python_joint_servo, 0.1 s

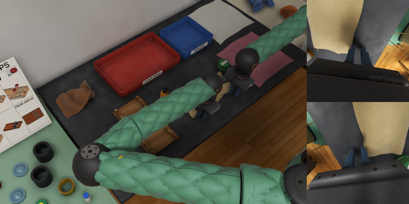R joints 82 45 -98 132 74 -83 -2, 543 -109 16, 3 0 -100, 100 0 3, 18. L joints 82 42 -98 131 74 -84 1, 543 83 17, 3 0 -100, -100 -1 -3, 18. Torso joints 666. Base. Camera 106 683 1091, 46 -37 -81, -62 -78 0
right.servo_j([1.434, 0.793, -1.717, 2.304, 1.294, -1.453, -0.033])
right.gripper.move(0.018)
left.servo_j([1.431, 0.740, -1.710, 2.289, 1.295, -1.461, 0.011])
left.gripper.move(0.018)
torso.move(0.666)
base.move(0.000, 0.000, 0.000)

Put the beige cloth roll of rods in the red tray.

right.servo_j([1.431, 0.791, -1.714, 2.304, 1.318, -1.459, -0.034])
left.servo_j([1.427, 0.741, -1.706, 2.291, 1.319, -1.462, 0.009])
